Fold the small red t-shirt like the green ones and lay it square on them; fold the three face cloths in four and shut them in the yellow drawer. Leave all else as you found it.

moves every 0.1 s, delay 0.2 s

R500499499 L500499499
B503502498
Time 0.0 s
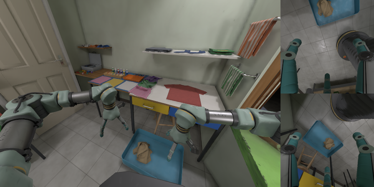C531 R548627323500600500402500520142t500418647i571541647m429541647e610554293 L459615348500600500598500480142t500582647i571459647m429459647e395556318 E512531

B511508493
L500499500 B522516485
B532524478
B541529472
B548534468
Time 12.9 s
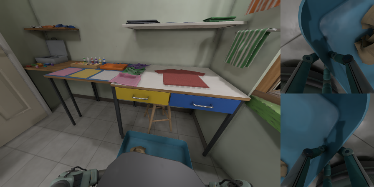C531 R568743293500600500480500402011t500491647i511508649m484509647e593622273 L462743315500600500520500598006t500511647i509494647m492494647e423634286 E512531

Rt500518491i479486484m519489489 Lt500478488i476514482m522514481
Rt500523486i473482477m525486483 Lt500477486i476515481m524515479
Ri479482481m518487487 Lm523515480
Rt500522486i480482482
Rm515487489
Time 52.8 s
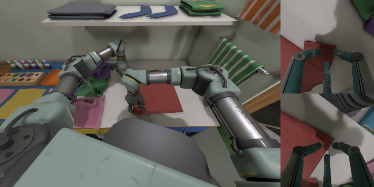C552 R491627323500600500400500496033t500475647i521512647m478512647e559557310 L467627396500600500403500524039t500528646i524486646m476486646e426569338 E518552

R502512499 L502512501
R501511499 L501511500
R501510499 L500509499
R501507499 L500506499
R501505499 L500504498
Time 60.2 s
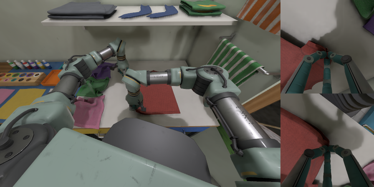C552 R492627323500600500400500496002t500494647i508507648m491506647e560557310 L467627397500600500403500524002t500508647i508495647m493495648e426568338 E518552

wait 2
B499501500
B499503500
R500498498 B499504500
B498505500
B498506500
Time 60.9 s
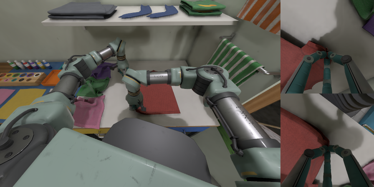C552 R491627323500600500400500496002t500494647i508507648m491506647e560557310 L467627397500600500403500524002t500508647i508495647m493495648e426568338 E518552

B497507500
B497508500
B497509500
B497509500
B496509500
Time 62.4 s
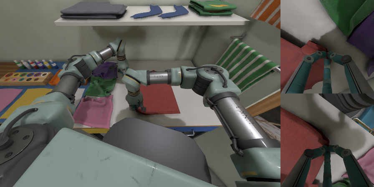C552 R492627323500600500400500496002t500494647i508507648m491506647e560557310 L467627397500600500403500524002t500508647i508495647m493495648e427568338 E518552

B497507500
B498506500
B498505500
B499504500
B499503500
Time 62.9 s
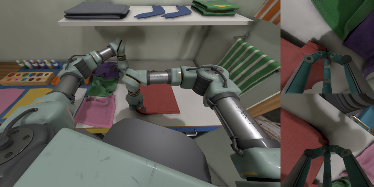C552 R492627323500600500400500496002t500494647i508507648m491506647e560557310 L467627397500600500403500524002t500508647i508495647m493495648e426568338 E518552

hold
hold
hold
B499501500
B499502500
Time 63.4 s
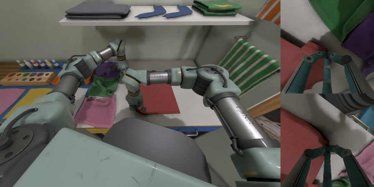C552 R492627323500600500400500496002t500494647i508507648m491506647e560557310 L467627397500600500403500524002t500508647i508495647m493495648e427568338 E518552

B499503500
B499503500
B499503500
B499503500
B499504500
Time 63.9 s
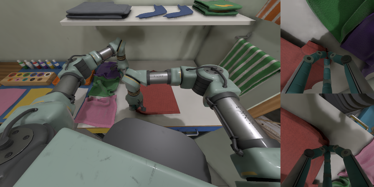C552 R492627323500600500400500496002t500494647i508507648m491506647e560557310 L467627397500600500403500524002t500508647i508495647m493495648e426568338 E518552

B498505500
B498505500
B498505500
B498505501
B498505500
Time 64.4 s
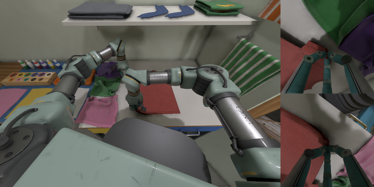C552 R492627323500600500400500496002t500494647i508507648m491506647e560557310 L467627397500600500403500524002t500508647i508495647m493495648e427568338 E518552

B498505500
B498505500
B498505500
B499505500
B499504500
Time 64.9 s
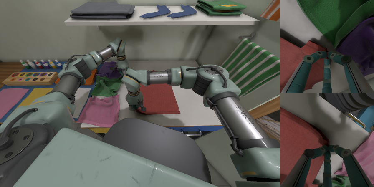C552 R492627323500600500400500496002t500494647i508507648m491506647e560557310 L467627397500600500403500524002t500508647i508495647m493495648e427568338 E518552

B499504500
B498503500
B499503500
B499502500
B499502500
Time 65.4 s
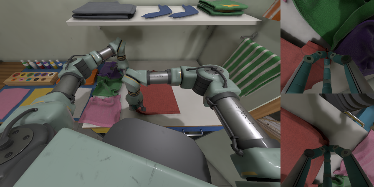C552 R492627323500600500400500496002t500494647i508507648m491506647e560557310 L467627397500600500403500524002t500508647i508495647m493495648e427568338 E518552

hold
hold
hold
R501498499500500501500 L505495499501500500500
R502498499500500502500 L511492499502500500500
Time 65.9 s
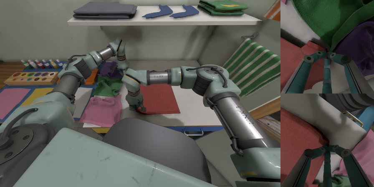C552 R492627323500600500400500496002t500494647i508507648m491506647e560557310 L467627397500600500403500524002t500508647i508495647m493495648e427568338 E518552

R502497498500500503500 L518488499504500500500
R503497498500500504500 L522486499505500501500
R503496498500500504500 L524485499505500501500
R504497498500500505500 L525485499505500501500e515491505
R505497498500500505500 L525487499505500500500e513490504
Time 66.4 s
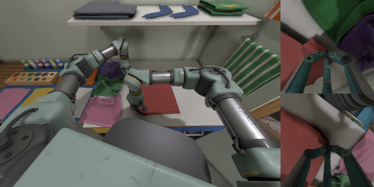C552 R492626323496600500400496496002t500494647i508507648m491506647e562558310 L473623397500600505403499524002t500508647i508495647m493495648e428567339 E518552

R505497499500500505500 L526488499506499500500
R505496499500500505500 L527489500506499500500
R506497499500500505500 L527491499506499500500e518496504
R508497498500500505500 L528492499507499499500e517496504
R508497498500500505500 L527493499507498499500e516496503
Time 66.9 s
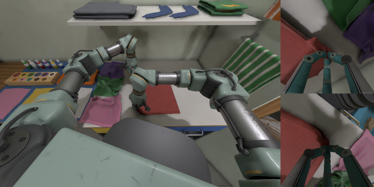C552 R494626323488599500401488496002t500494647i508507648m491506647e568560309 L485619398499599513403496523002t500508647i508495647m493495648e434564341 E518552

R508497498500500506500 L528494499507498500500e520497503
R508498499500500506500 L527495499506498500500e521495503
R510499499500500506500 L528497499505498500500e523497502
R510500499500500506500 L528499499504498499500e524498502
R510501498500500506500 L528502499504497499500e527500502
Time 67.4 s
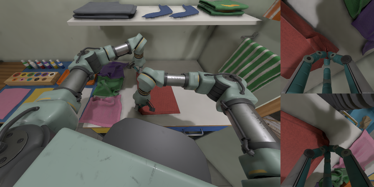C552 R497625323480598499402480496002t500494647i508507648m491506647e576563307 L497616398499597523402494520002t500508647i508495647m493495648e441562342 E518552

R510502499500500506500 L527503499504497499500e525498501
R511501499500500506500 L527504499504497499500
R511502499499500507500 L527505498503497499500
R511503499499500506500 L526507498503497499500
R511504499500500506500 L525508499502497499500e529502498
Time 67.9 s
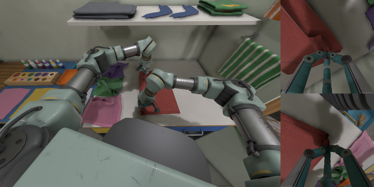C552 R501626323470596499405470496002t500494647i508507648m491506647e584568303 L510618399499596529401494515002t500508647i508495647m493495648e450560343 E518552

R511505499500500505500 L525510499502497499500e530503497
R510505499500500504500 L524512499501497499500e532505496
R510506500500500504500 L523514498500497499500
R509507500500500504500 L522514499500497499500
R508506500500500504500 L520513498
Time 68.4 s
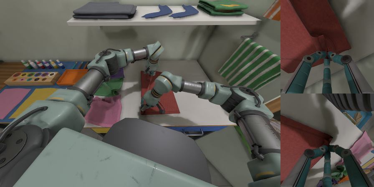C552 R506628323463593499407463497002t500494647i508507648m491506647e592573298 L521623399499595531401495510002t500508647i508495647m493495648e462562342 E518552

R507505499 L517511498501498499500
R505503499500500502500 L512508499501498499500
R503502499 L508505499
L504502499
hold
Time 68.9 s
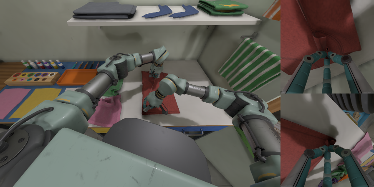C552 R509631324458591499409458497002t500494647i508507648m491506647e596576295 L529629399499595531400496506002t500508647i508495647m493495648e472565339 E518552

hold
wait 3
R499499498 L498498499
R498499498
hold
hold
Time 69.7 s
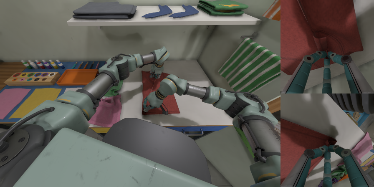C552 R509631324458591499409458497002t500494647i508507648m491506647e597577294 L530630399499595531400497506002t500508647i508495647m493495648e474566339 E518552

hold
L496498499
L493498499499500500500
R499500499 L490498499498500500500
L488497498
R499501499 L487498498498500500500
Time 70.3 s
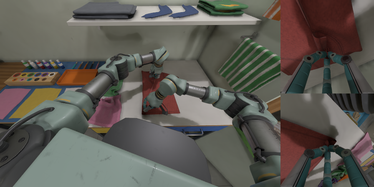C552 R509631324458591499409458497002t500494647i508507648m491506648e597577294 L528630399499595531400497506002t500508647i508495647m493495648e472566339 E518552

L486500498498499500500
R499501498 L487502498497500500500
L487504498
R499501498 L489504499498500500500
R499501499 L491504498498500500500
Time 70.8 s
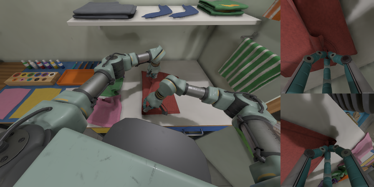C552 R509632324458591499409458497002t500494647i508507648m491506648e596577294 L524630399499596528400497506001t500508647i508495647m493495648e468566340 E518552

L493502499
L494501499499500500500
L497500499
hold
hold
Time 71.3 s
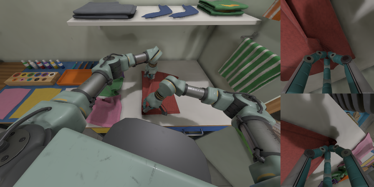C552 R508633324458591499409458497002t500494647i508507648m491506648e596578294 L519632399499597525400497507001t500508647i508495647m493495648e465567341 E518552

hold
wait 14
L497494498
R499498499 L494488498502500500500
R498497499 L491481498503501500500
R498496499 L489477499504502500500
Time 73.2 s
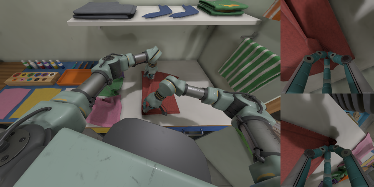C552 R508633324458591499409458497002t500494647i508507648m491506648e596578294 L519631399499597524400497507001t500508647i508495647m493495648e464567341 E518552

R498495498 L487476498504502501500
R498495498 L485478498504502501500
R497495499 L483480498503503501500
R497495499 L480483499501504501500
R497495499 L478485499500504502500
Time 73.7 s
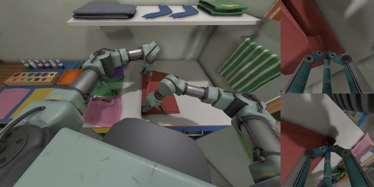C552 R508631323458591499409458497002t500494647i508507648m491506647e596577295 L513622399499595531401496509001t500508647i508495647m493495648e455562342 E518552

R497495499 L476487498500504502500
R497495499 L475490497499504501500
R497496499 L475492498
R497496499 L474495498498502500500
R497496499 L474498498497502501500
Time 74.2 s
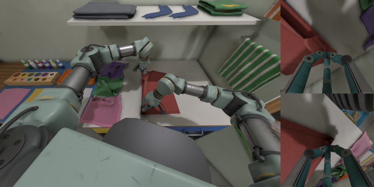C552 R506630324458591498409458497002t500494647i508507648m491506647e595576296 L504617398499595531401494515001t500508647i508495647m493495648e444558343 E518552

R497496499 L473500498497502501500
R497496499 L474500497497501501500
R497496499 L476500497497501500500
R498496499 L480500497497501500500
R499497498 L485500498
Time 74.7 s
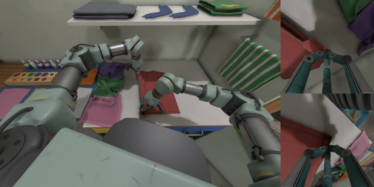C552 R505629324458591499409458497002t500494647i508507648m491506647e594576296 L491617398499596527402494518001t500508647i508495647m493495648e434557342 E518552

L490500498
R500498498
L498498499500500501500
L500498499
R500499499
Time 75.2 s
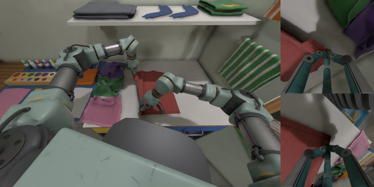C552 R504628323458591499409458497002t500494647i508507648m491506647e594575297 L485617397499597524402494520001t500508647i508495647m493495648e429557341 E518552

L501498498500500500500
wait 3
L501498499
hold
hold
R502499499 L506498498
L512499499501500500500
R502500499 L519499499501499500500
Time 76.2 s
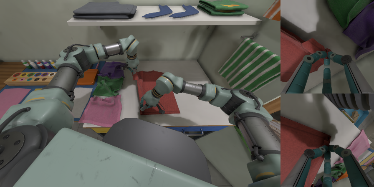C552 R504628323458591498409458497002t500494647i508507648m491506647e593575297 L485617397499597524402494520001t500508647i508495647m493495648e429557341 E518552

R502500498 L523499500502498500500
R503501498 L525500500
L526500500502498499500
R502501499 L525502500
R502501499 L524503499501498499500
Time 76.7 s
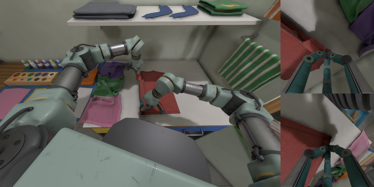C552 R505629323458591498409458497002t500494647i508507648m491506647e594576297 L493617398499597526402494518001t500508647i508495647m493495648e436557342 E518552

R503501499 L524506499500497499500
R503501499 L523508499499496499500
R503502499 L522510499499496499500
R503503499 L521512499498496499500
R503503499 L520513499499496499500
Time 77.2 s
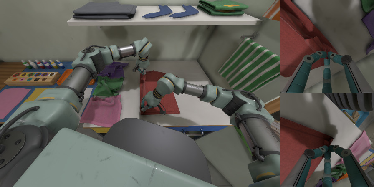C552 R506629323458591499409458497002t500494647i508507648m491506647e595576296 L504620398499597526401495514001t500508647i508495647m493495648e447559343 E518552

R503503499 L518514499500496499500
R503504499 L516514499500497499500
R502503499 L513513499500498499500
R501502498 L510509499
R501501498 L506506499
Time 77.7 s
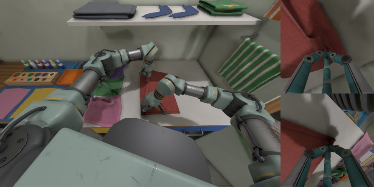C552 R507631324458591499409458497002t500494647i508507648m491506647e595577295 L513627398499597524400497508001t500508647i508495647m493495648e457564342 E518552

hold
L500500499500499500500
hold
hold
hold
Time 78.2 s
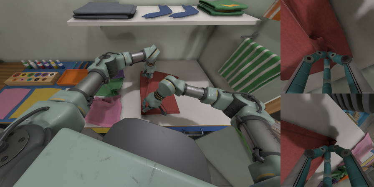C552 R507632323458591499409458497002t500494647i508507648m491506647e596578295 L516630398499597524400497507001t500508647i508495647m493495648e460566341 E518552

hold
hold
L499499499
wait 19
R500498499500500496500
R501497499500500491500t500514490i482487485m520488485
Rt500497497i498496495m503497495
R501498500501500495500t500485500i511503499m491504499
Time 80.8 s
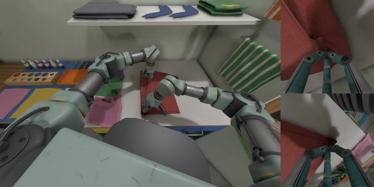C552 R508632323460592498408460497002t500494647i508507648m491506647e595577295 L516630399499597524400497506001t500508647i508495647m493495648e460566341 E518552

R500499499t500483500i513505500m489506500
Rt500484501i514507501m487508501
Rt500494500i507504501m494504501
Ri502501500
Ri499500500
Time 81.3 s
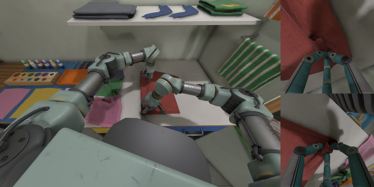C552 R508632324466594499406466497030t500476646i520511646m480511646e593574298 L516630399499597524400497506001t500508647i508495647m493495648e460566341 E518552

Rt500501500m501500500
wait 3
L503499498501500500500
L506499497
L510500495
L512500495502500500500
L514501494
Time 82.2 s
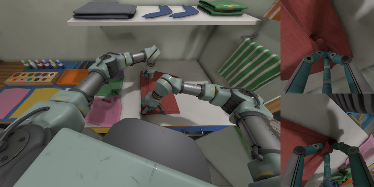C552 R508632324466594499406466496030t500477646i520512646m480512646e593574298 L517630398499597525400497506001t500508647i508495647m493495648e461566341 E518552

L514501494502500500500
L512501495
L510501495501500500500
L507501496501500500500
L505501497
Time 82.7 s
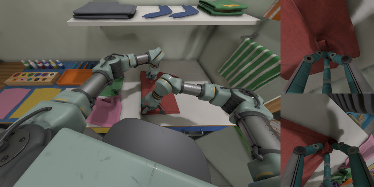C552 R508632324466594499406466497030t500477646i520512646m480512646e593574298 L523631397499596526400497506001t500508647i508495647m493495648e466567340 E518552

hold
L501499498
hold
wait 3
L499497499499500500500t500477485i472516478m528517477
L499496499497500500500t500487491i482510487m518512486
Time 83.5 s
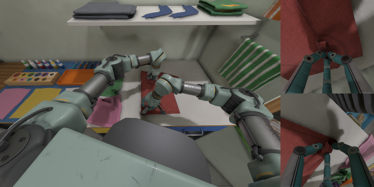C552 R508632324466594499406466496030t500477646i520512646m480512646e593574298 L525632396499596527400497506001t500508647i508495647m493495648e467567340 E518552

Lt500503497i499500496m500501495
Lt500513499i511494499m489494498
Lt500515500i513492500m487492499
Lt500514501i513491501m486492501
Lt500505500i506496501m493496501
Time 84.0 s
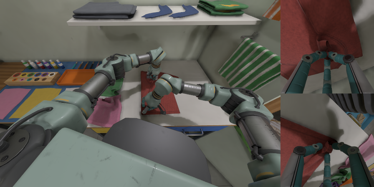C552 R508632324466594499406466496030t500477646i520512646m480512646e593574298 L525632396499597524400497506006t500512645i509495645m491495645e468567340 E518552

Li501499501m498499501
Li499501500m501501500
Lt500492497i491505496m509506496
Lt500486494i483510491m517510491
Lt500486494i483510491m517510491
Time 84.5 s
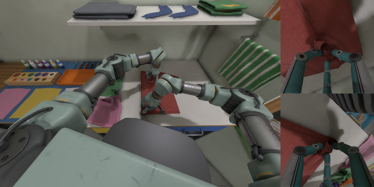C552 R508632324466594499406466496030t500477646i520512646m480512646e593574298 L525632396499597525400497506031t500523646i520489646m480488646e468567340 E518552

Lt500492498i490506496m510505496
Lt500500502i499500501m501500502
Lt500503503i503498503m497497504
R501499499500500498500 L503499498
R502499499500500494500 L506499497t500502502i503498503m496497503
R504500499500500490500 L511499496t500502501i503498502
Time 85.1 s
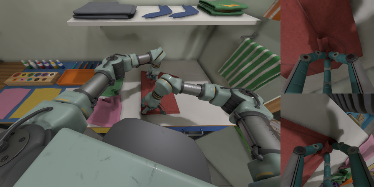C552 R508632324466594499406466496030t500477646i520512646m480512646e593574298 L525632396499597525400497506005t500512643i509495642m492496642e468567340 E518552

R506500500500500488500 L513499496t500501501m497498501
R508501499500500489500 L515499496m498499501
R510500500501500492500 L514498496501500499500t500501501i501499501
R513500499501500495500 L514498496502500498500i501499501
R515499499 L513499497502500498500m499499501
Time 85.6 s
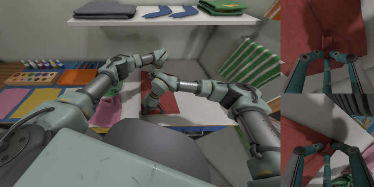C552 R511633324479598499402479497030t500477646i520512646m480512646e589569301 L529632395499597524400497506014t500516645i513493645m487492645e474567339 E518552

R516500499500500498500 L513499497502500498500
R516500499 L512499497502501498500
R516499500 L512499497503501498500
R515499500500500499500 L512499497t500504500i504498500m496498500
R513499500 L511498497502500499500t500506500i506497500m495497500
